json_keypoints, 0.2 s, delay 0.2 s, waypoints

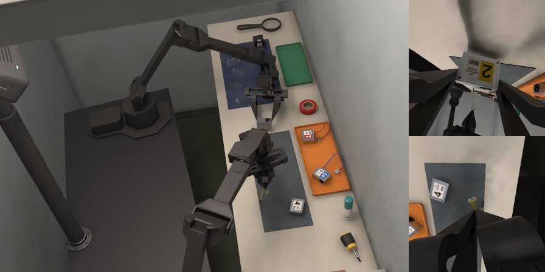R 391 -54 131, 0 -4 -100, -99 -16 0, 0. L 481 288 48, -31 -70 -64, 92 -40 -2, 49. Camera 203 -1044 1449, 3 68 -73, 97 -19 -14
{"right": {"points": [390.6, -49.3, 251.0, 400.7, -52.7, 131.1, 380.9, -55.8, 131.2]}, "left": {"points": [518.4, 371.5, 125.3, 512.3, 274.1, 47.5, 449.1, 301.3, 48.8]}}

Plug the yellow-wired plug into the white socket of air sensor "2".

{"right": {"points": [389.8, -55.1, 270.4, 402.1, -56.1, 150.6, 382.1, -57.6, 150.2]}, "left": {"points": [494.1, 289.7, 211.5, 486.6, 223.1, 107.7, 434.6, 250.4, 110.6]}}
